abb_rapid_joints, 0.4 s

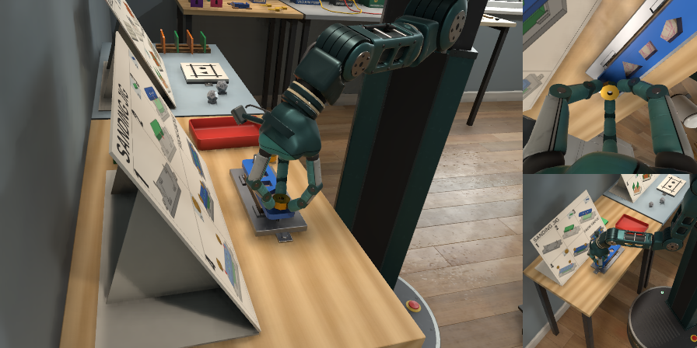R joints 34 3 89 -12 -54 -162, 390 -230 58, 0 0 -100, -66 75 0, 26, tips 0 -22 151, 19 11 151, -19 11 152. Torso joints 838. Base. Camera 949 -176 432, -85 -14 -51, -21 97 9
MoveAbsJ [34.0,3.2,88.8,-11.5,-53.5,-161.9], vmax, fine, tool0;
g_MoveTo 26.5;
Set_thumb [0.0,-21.5,151.0];
Set_index [18.7,10.8,150.9];
Set_middle [-18.6,10.7,151.6];
Set_torso [838.4];
Set_base [0.0,0.0,0.0];

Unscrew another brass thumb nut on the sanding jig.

MoveAbsJ [27.4,8.5,82.1,-35.9,-72.3,-113.6], vmax, fine, tool0;
g_MoveTo 43.0;
Set_thumb [0.0,-30.9,151.7];
Set_index [24.9,14.4,152.0];
Set_middle [-25.2,14.8,151.7];
